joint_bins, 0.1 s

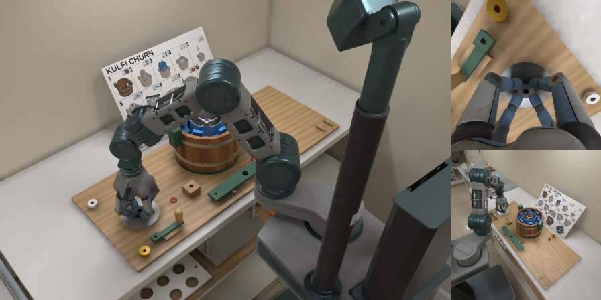R joints -33 -17 26 108 0 46 45, 444 380 40, 0 0 -100, 100 8 0, 26, tips 0 -23 156, 22 0 156, 0 22 156, -22 0 156. Torso joints 582. Base. Camera -372 686 1039, 59 -44 -68, -60 -80 0

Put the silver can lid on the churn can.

128 128 128 128 128 128 128 17 128 124 131 134 128 134 128 134 133 122 128 133 128 128 128 128
